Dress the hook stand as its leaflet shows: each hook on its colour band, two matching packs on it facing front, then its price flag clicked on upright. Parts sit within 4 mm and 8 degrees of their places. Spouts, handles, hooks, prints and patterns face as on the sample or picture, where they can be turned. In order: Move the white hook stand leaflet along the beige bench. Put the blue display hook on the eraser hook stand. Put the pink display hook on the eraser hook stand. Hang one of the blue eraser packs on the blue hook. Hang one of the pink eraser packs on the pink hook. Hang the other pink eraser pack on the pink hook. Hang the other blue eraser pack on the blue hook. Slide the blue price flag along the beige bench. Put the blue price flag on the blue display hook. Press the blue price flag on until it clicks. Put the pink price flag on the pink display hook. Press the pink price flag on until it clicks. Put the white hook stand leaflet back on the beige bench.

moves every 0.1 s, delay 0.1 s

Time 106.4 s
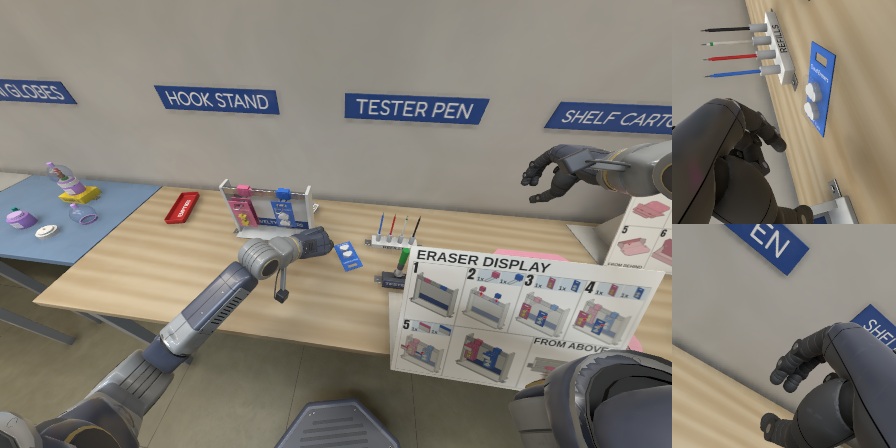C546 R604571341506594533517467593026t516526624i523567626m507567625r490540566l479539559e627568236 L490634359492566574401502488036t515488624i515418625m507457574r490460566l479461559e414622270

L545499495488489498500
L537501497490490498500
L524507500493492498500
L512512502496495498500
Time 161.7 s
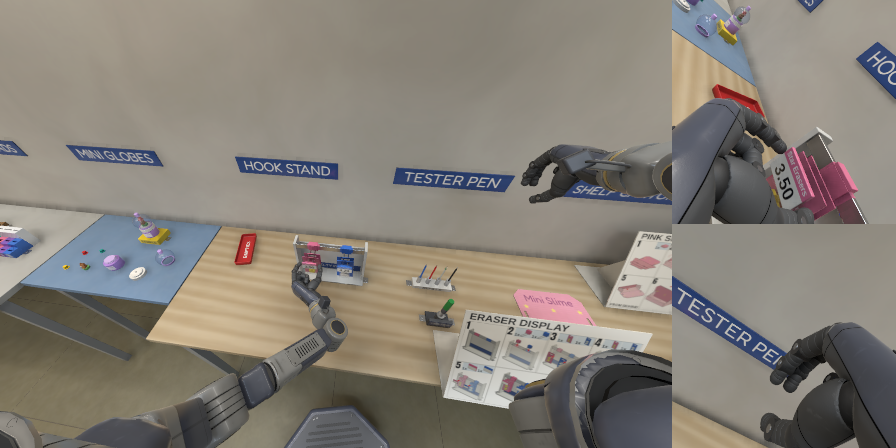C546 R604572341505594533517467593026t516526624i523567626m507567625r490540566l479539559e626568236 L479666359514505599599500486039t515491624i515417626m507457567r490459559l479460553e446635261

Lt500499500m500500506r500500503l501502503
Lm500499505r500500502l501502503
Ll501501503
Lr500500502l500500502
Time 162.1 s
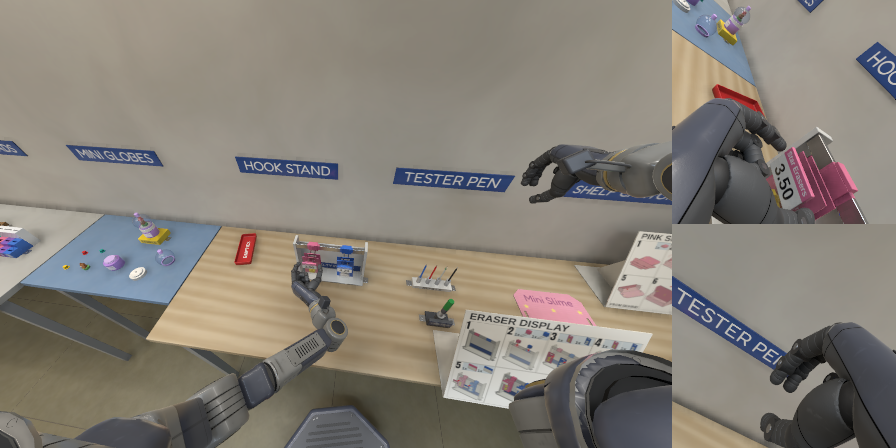C546 R604572341505594533517467593026t516526624i523567626m507567625r490540566l479539559e626568236 L479666359514505599599500486039t515490624i515417626m507457574r490459563l479462558e446635261

Lr500500502
L499499498r500500502l500500501
L499499497r500500502l500500501
L498500495
L498500491r500501501e496501496
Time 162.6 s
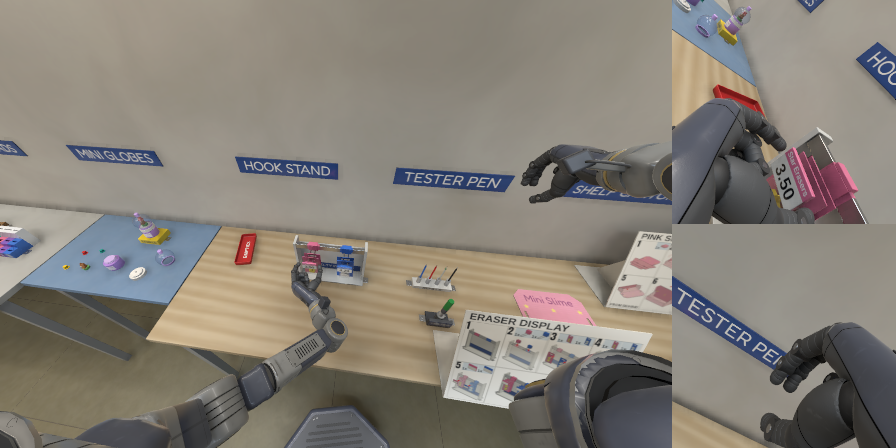C546 R604572341505594533517467593026t516526624i523567626m507567625r490540566l479539559e626568236 L478666358514505599599500486039t515490624i515417626m507456574r490459565l478461559e446635260

L497499488t500496500i500504500e494502493
L493499492t500490500
L491500497t500496500i500504500
L490499500t500496500i500505500
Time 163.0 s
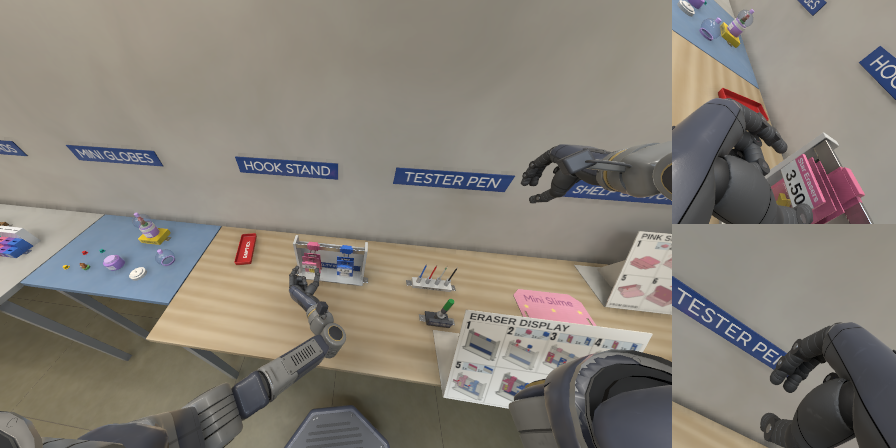C546 R604572341505594533517467593026t516526624i523567626m507567625r490540566l479539559e626568236 L477666356514505599599500486031t515485625i515420626m507456574r490460566l478461559e444636257

L490500501t500501500i500502500
L489500501t500496499i500505499m500500499
L490499501t500498500i500503500m499500500
L494499502t500497500i500505500
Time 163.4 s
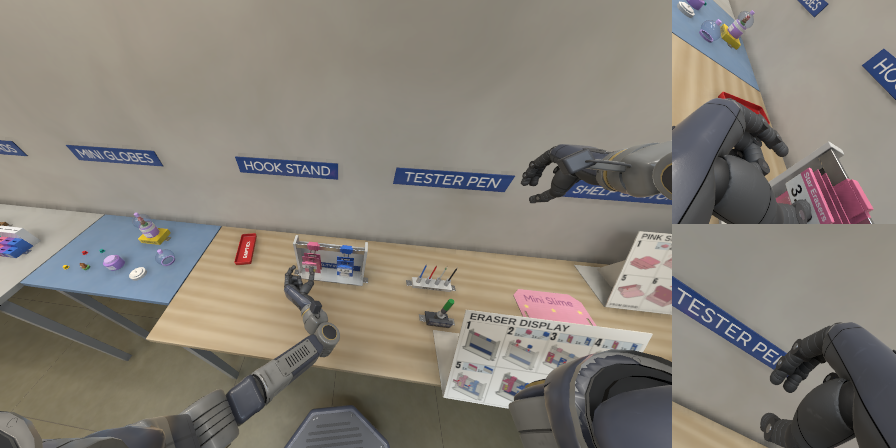C546 R604572341505594533517467593026t516526624i523567626m507567625r490540566l479539559e626568236 L472666357514505599599500486026t515482624i515425625m506456574r490460566l478461559e442636254

L498499504t501491499i501510499m500500498r500499498l501499498
L500499506t500499500i499500500m500500501r500500501l501500500
L500499507i499497500r500500501
L499499510
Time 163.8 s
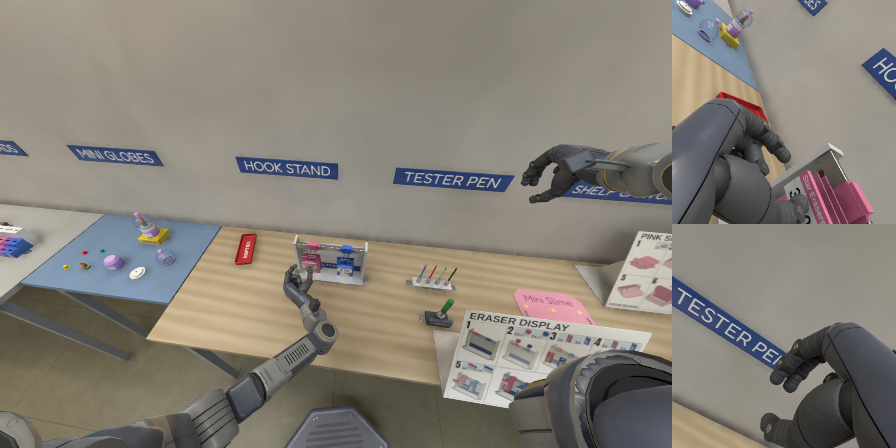C546 R604571342505594533517467593026t516526624i523567626m507567625r490540566l479539559e626568237 L472666358514505599599501486021t515479624i515430625m506457573r490460565l479461558e443636256

L499499512t501502501i500498500l500500501
L499499513t501502501
L500499514
L500498516
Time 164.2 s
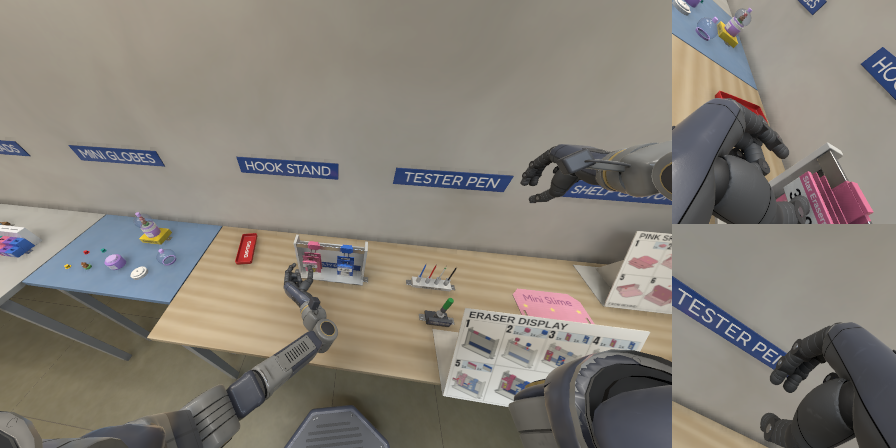C546 R604571342505594533517466593026t516526624i523567626m507567625r490540566l479539559e627568239 L473666360515505599599500485024t515480624i515426625m506457575r490460566l479461560e443636259

L500498517
hold
Lt501503502
hold
Lt501504502
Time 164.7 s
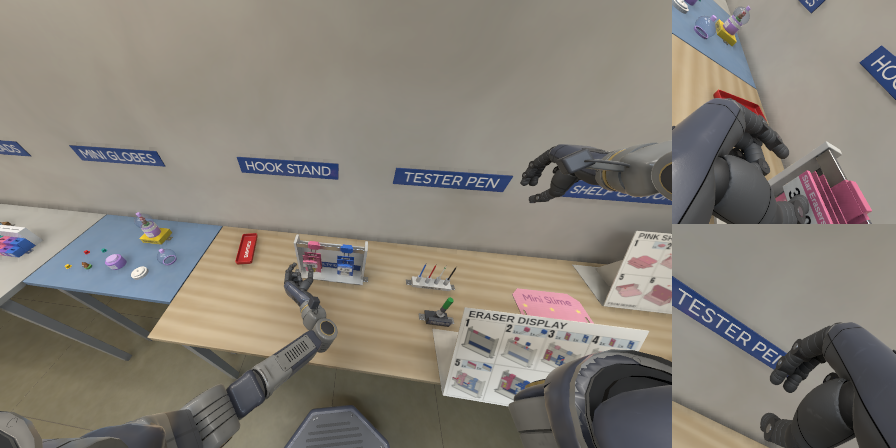C546 R604571342505594533517466593026t516526624i523567626m507567625r490540566l479539559e627568239 L473666361516505599599500484023t515479624i515426625m506457575r490460566l479461560e443636259

hold
Lt500505501
hold
L499499511
L498499504t500505502
L497500494
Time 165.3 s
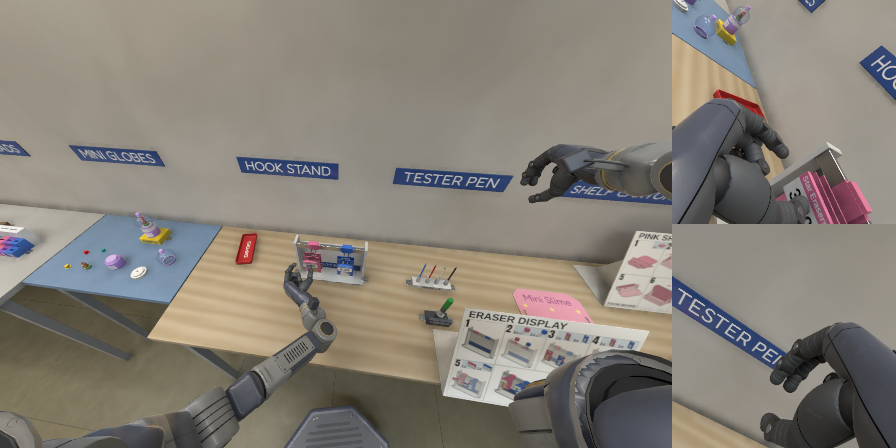C546 R604571342506594533517467593026t516526624i523567626m507567625r490540566l479539559e627568239 L473666360516505599599500484024t515480624i515426625m506457575r490460566l479461560e443636258

L497500484500498501500t500505501
L496500475t500500499
L496498473t500497499
L497498481
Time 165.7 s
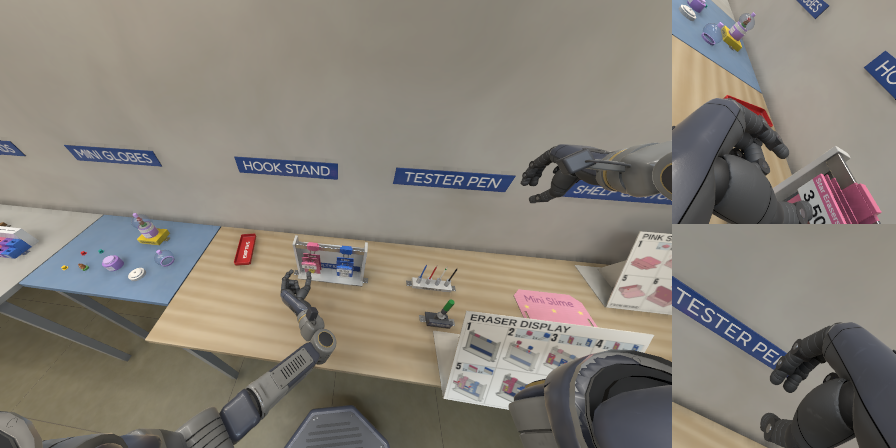C546 R604572341505594533517467593026t516526624i523567626m507567625r490540566l479539559e626568236 L471666349514506599599501485027t515483625i515426625m506457575r490460566l479461560e442638244

hold
hold
hold
hold
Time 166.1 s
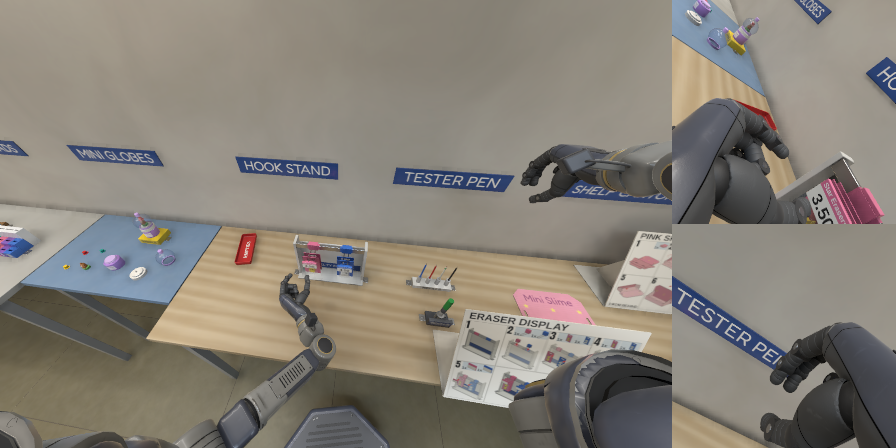C546 R604572342505594533517467593026t516526624i523567626m507567625r490540566l479539559e626568237 L471666349514506599599501486025t515482625i515426625m506457575r490460566l479461560e442638244

hold
hold
L498499497
hold
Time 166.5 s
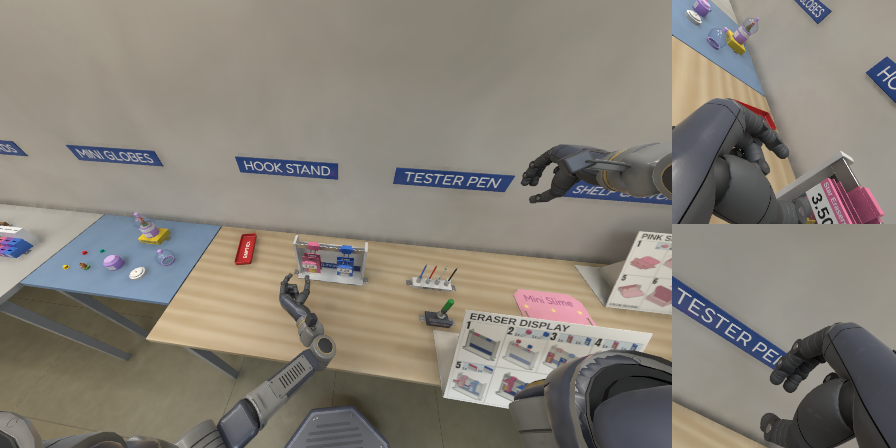C546 R604571341505594533517467593026t516526624i523567626m507567625r490540566l479539559e626568237 L471666348514505599599501486025t515482625i515426625m506457575r490460566l479461560e442638244

hold
hold
R505507496497500501500t499498501i500504500m500503501 L493500492
R512516491493500502500 L486500483499501502500
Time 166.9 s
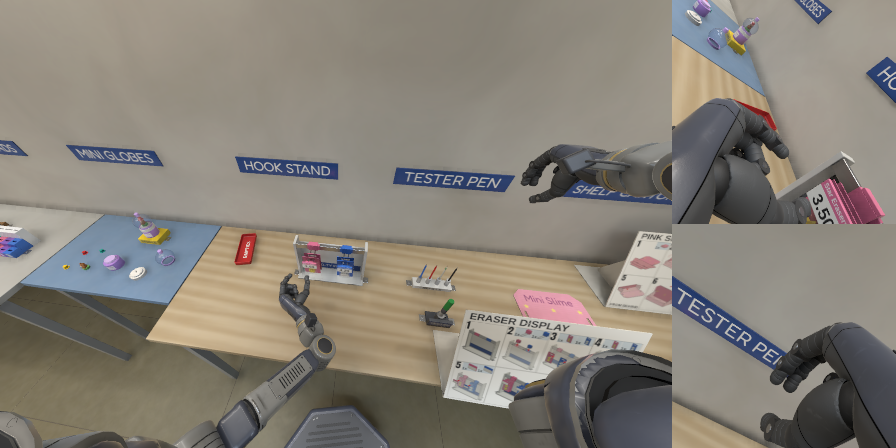C546 R605573341505595531517469593027t515525624i523567626m507568625r490540566l479539559e626568236 L469666347514506599599501486025t515482625i515426625m506457575r490460566l479461560e442638240

R518524487489501503500 L478499479497502505500
R522529485486501504500t500499500i500501500 L471499478495503509500
R524535484484501505500e499503496 L462500478494503511500
R526539484483501506500e499502498 L455501479493504513500
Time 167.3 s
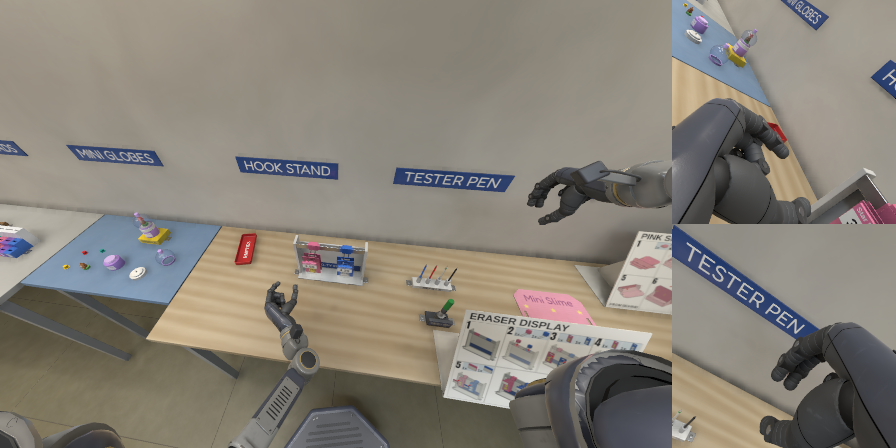C546 R614586335498599511520489597032t515523625i523571626m507570626r490540566l479539559e626571234 L457667339517515598598512482025t515482625i515426625m506457575r490460566l479461560e451636218

R527540485483501506500e500502499 L452502481493504513500
R526540484483501505500 L450503482492503513500
R526539484482501505500 L449501484492503513500
R525539484482500505500 L449501486493503513500
